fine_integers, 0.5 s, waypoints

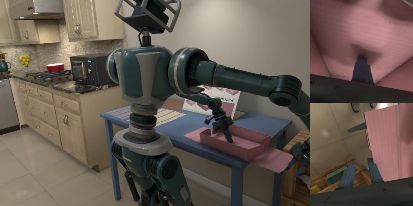R 351 -512 775, 2 42 -91, 7 91 42, 29. L 374 -204 818, -4 -48 -88, 100 -8 0, 0. Base. Camera -672 -778 1374, 65 70 -28, 72 -69 -7
35116,-51185,77545,1133,30598,6711,2942,37426,-20406,81793,20264,18719,-5169,0,0,0,0

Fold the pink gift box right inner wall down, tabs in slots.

35308,-50288,82237,1136,30602,6677,3510,37346,-20360,80824,20310,18814,-5147,0,-12,1,0
